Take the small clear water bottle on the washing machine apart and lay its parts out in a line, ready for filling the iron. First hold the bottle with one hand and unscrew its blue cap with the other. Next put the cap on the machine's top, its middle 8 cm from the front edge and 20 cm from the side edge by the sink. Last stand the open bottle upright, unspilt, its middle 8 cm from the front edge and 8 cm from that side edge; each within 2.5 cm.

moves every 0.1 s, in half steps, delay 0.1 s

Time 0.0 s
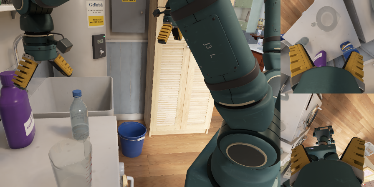C523 R535538464499600500561500579087e617478445 L443552379500600500439500421087e514486337

hold
R498502500500498502500 L500500502500504500500
R494504497501498506500 L501500506500508500500
R488512497504494515500 L503502512500516500500
R483518494505490523500 L504504521500526500500
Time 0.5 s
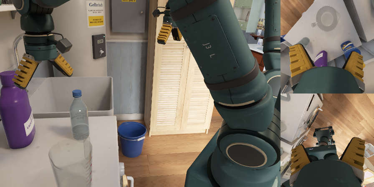C523 R534538464496600501560501580087e617478445 L443552380500600500436500423087e514486337

R473526493507488531500 L505506531500534500500
R465534492508486535500 L508506539500538500500
R455542489508486535500 L509506549500540500500
R449550486508484535500 L510508555500540500500
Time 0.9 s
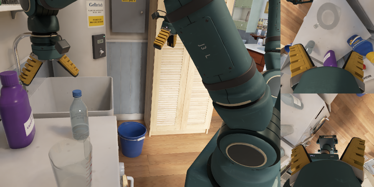C523 R528544462475597505551509586087e621477444 L444553387500600500419500441087e513487339

R441558483508484535500 L513510566500540500500
R436564483510484537500 L512512572500540500500
R432566480510486537500 L514512576500542500500
R432566482508486537500 L514512574500540500500
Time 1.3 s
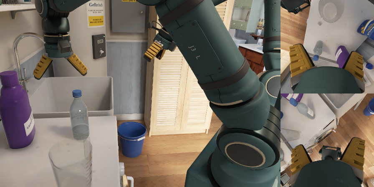C523 R516556459451587506538515591087e617478446 L447555401500600500406500467087e509489345

R434564482508486535500 L514510570502538500500
R438560481507486531500 L513510566502536500500
R440558479507486531500 L511510564500534500500
R438560481508486533500e392512456 L511510566500536500500
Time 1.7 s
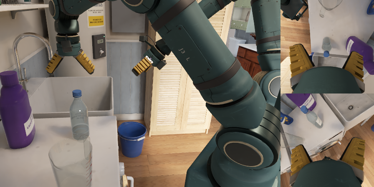C523 R502569455432573504525518595087e603480447 L449557415500600500400500493087e506493353

R436562481510486535500e383526463 L512510572500538500500
R431568484510486535500e376542476 L514512576500540500500
R431566484508486535500 L514512576500538500500
R432568480510484535500 L516512576500540500500
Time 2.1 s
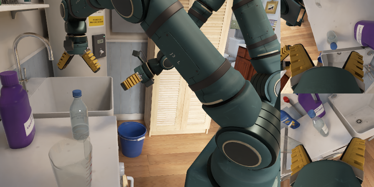C523 R489582451416554500510517598087e580484440 L452560430500600500402500521087e502498362

R434568480510486535500 L514510574502540500500
R438564483508486537500 L512510568500540500500
R441560485508484537500 L511510564500540500500
R451554488508484537500 L510510555500542500500
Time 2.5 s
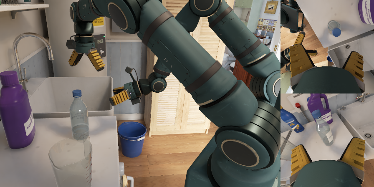C523 R476594447405531493496512599087e557500439 L455562445500600500412501548087e500504373

R459546489508484535500 L509508547502540500500
R467536490508486533500 L508504537502538500500
R475528493507488531500 L505504527500532502500
R484518496505490523500 L504504519500524500500
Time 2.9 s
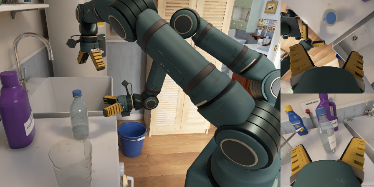C523 R468603445402508484484504599087e544518443 L456563454500600500429500571087e499510381

R492512497503494512500e484532500 L503500510500516500500
R496504498501498506500 L502500504
hold
hold
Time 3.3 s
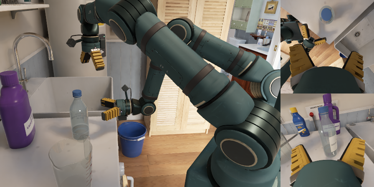C523 R466605444402500480480500598087e540526443 L457563456500600500436500577087e499512383

R498500502 L500500502500502500500
R488504499 L502502504500510500500
R474508495 L503506510500522500500
R455514491 L504510521500532500500
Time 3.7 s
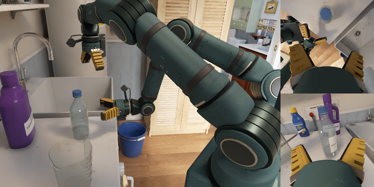C523 R465606444402500480480500598087e540526443 L457564456500600500440500580087e499512383

R437520487 L505516531500536500500
R429518484 L506518535500538500500
R429512484 L506518537500540500500
R437506487 L506516535500540500500
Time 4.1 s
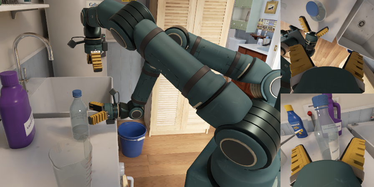C523 R452609441402500480480500598087e536533441 L458567463500600500463500593087e499517388

R447502490 L508518533500538500500
R462500494 L505514527500534500500
R478500496 L502508516500528500500
R490500497 L501502508502518500500
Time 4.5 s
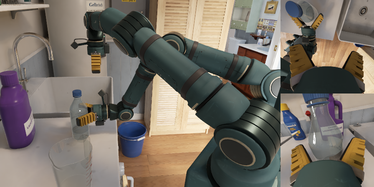C523 R442609439402500480480500598087e533538439 L459570469500600499488501599087e499523395

hold
hold
R500500500500500500460
R500500500500500500460
R500500500500500500460
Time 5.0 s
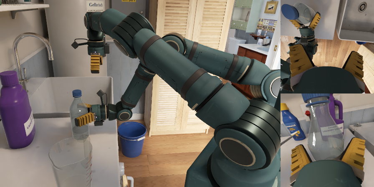C523 R441610439402500480480500598087e533539438 L459570469500600500494500600087e500524395

hold
R500500500500500500471
hold
R500498500
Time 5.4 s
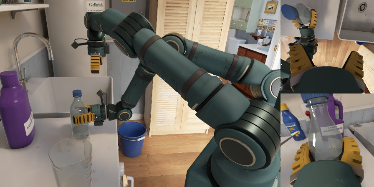C523 R441609439402500480480500598064e533539438 L459570469500600500493500600087e499523395

R500490500
R500480500
R500474500e503480492
R500474500
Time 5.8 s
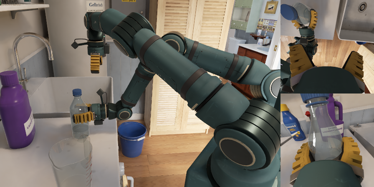C523 R441608439402500480480500598062e534537438 L459570469500600500493500600087e500523395

hold
hold
hold
R505498511 L500500500500506500500
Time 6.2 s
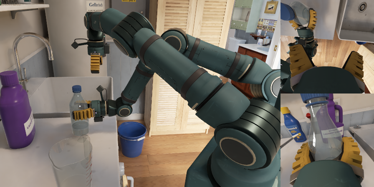C523 R441605439402500480480500598062e534534437 L459570469500600500493500600087e499523395

R511498523500498500500 L502500500500516500500
R523498547 L502500500500530500500
R533498566 L500500500500542500500
R541500579500498500500 L498500500500548500500
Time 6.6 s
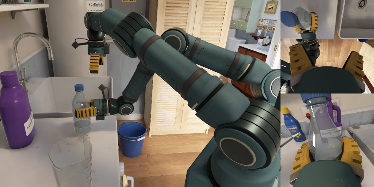C523 R443604444402500480480500598062e535534440 L459570469500600500504500600087e499523395

R543500583 L500500500500552500500
R541498581e518500540 L500500500500552500500
R538500575500498500500e516502534 L500500500500552500500
R528500553 L500500500500550500500
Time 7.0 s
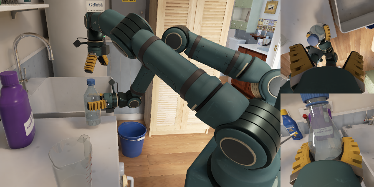C523 R452604460402500479479500598062e539533450 L459570469500600500540500592087e499524395

R518498536500498502500 L500500500500546500500
R506498515 L500500500500536500500
L500498498500524500500
R500500500 L500500500500512500500
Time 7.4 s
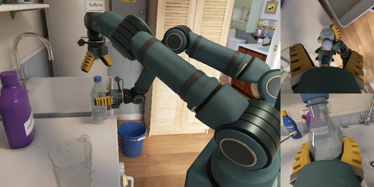C523 R456604469403500477477500597062e541534454 L459570469500600500567500574087e498525395

L500500500
hold
hold
L500514500500498500489
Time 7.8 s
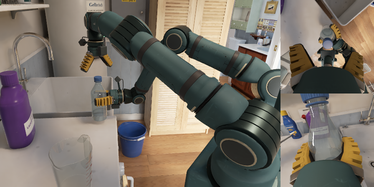C523 R456605469403500477477500597062e541534454 L459570469500600500571500571087e498525395

L502528502500500500477
L500540504500500500500
L500542504500500500465
L500536502
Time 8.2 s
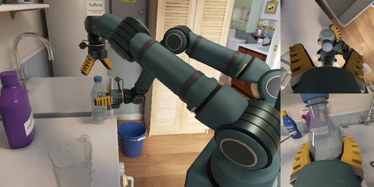C523 R456605469403500477477500597062e541534454 L459575470500600500571500571086e497526394

L500520500
L500508500
L500502500
hold
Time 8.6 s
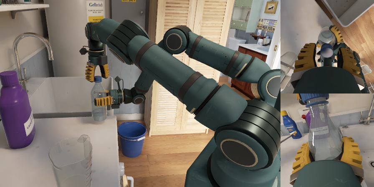C523 R456604469403500477477500597062e541534454 L459580470500600500570500571053e496528394

L500500500500500500461
hold
hold
hold
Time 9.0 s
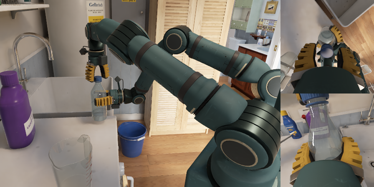C523 R456605469403499477477500597062e541534454 L459580470500600500570500571053e496528394

hold
hold
L500500500500498500500
L500500500500490500500
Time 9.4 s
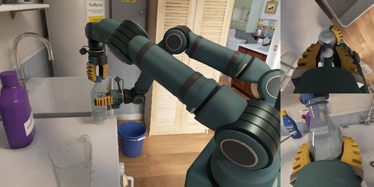C523 R456605469403499477477500597062e541534454 L459580470500600500570500571028e496528395

L500500500500476500500
L500500500500452500500
L500500500502428500500
L500500500500408502500
